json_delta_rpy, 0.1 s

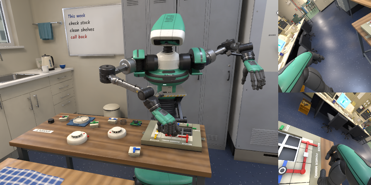R 592 -75 861, 2 3 -100, 63 77 4, 18, tips 17 24 106, 17 70 108, 7 43 74, -10 40 66, -22 39 60. L 374 401 1035, 0 1 -100, -100 1 0, 96, tips 15 12 123, 21 -106 124, 4 -106 125, -13 -107 122, -28 -104 102. Base. Camera 1335 -193 1287, -96 -1 -28, 0 100 -3

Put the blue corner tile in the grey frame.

{"right": {"position": {"x": 3.1, "y": -11.4, "z": -0.3}, "rotation": {"roll": -0.1, "pitch": -0.2, "yaw": -7.2}}}
